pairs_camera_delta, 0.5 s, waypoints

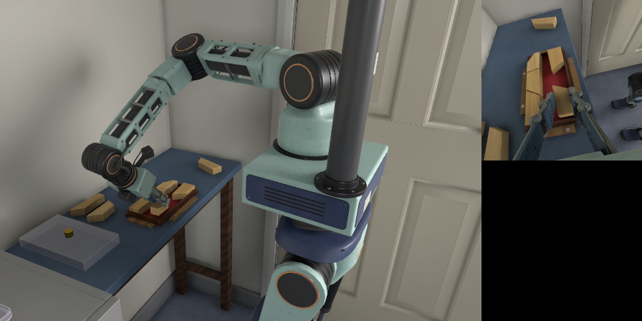R -237 111 1075, 24 40 88, 93 17 -33, 28. Base. Camera 625, 2 -91 -42

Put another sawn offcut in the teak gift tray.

position x=-1 y=+7 z=+5 rotation rx=-0.5 ry=-0.1 rz=+0.2 grip=-11
